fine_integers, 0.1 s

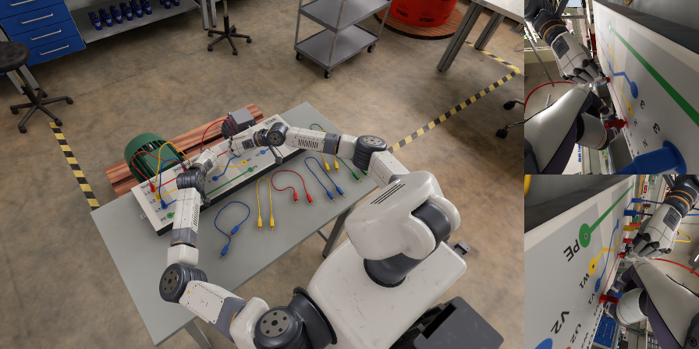R 755 -97 62, 78 1 -62, -1 100 1, 0, tips 14 37 123, 16 59 125, 7 45 63, -10 43 56, -22 42 51. L 754 41 70, 80 -4 -60, 1 100 -5, 0, tips 14 -38 123, 16 -60 125, 7 -45 63, -10 -43 56, -22 -42 50. Base. Camera 14 331 1043, 46 -36 -81, -59 -81 2
75451,-9651,6214,14,22419,177,0,1360,3720,12288,1580,5870,12464,680,4462,6268,-1023,4339,5612,-2177,4167,5075,75391,4120,7025,-195,22111,-586,0,1357,-3786,12310,1564,-5950,12500,674,-4537,6278,-1012,-4350,5556,-2214,-4236,5039,0,0,0

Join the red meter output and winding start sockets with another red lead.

75834,-10164,3992,-22,22590,43,4,1992,6792,10658,2282,2568,10663,675,4461,6239,-1034,4355,5586,-2122,4170,5046,75771,4637,4698,-167,22313,-442,35,2013,-6949,10623,2267,-2536,10598,671,-4541,6298,-1023,-4365,5547,-2177,-4239,5024,2,25,-1
